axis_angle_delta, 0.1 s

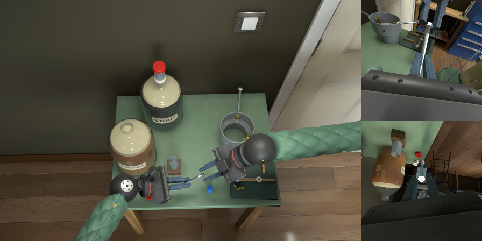R 633 229 203, 1 71 -70, -95 -21 -23, 22. L 633 292 144, 1 -94 -34, -100 -1 0, 8. Base. Camera 299 372 1297, 44 -8 -90, -19 -98 0

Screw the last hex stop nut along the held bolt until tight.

right position: 0.0 -0.1 0.0; rotation: 0.00 -0.71 0.70 28.1
left position: 0.0 0.0 0.0; gripper: 0.0
base: 0.0 0.0 0.0
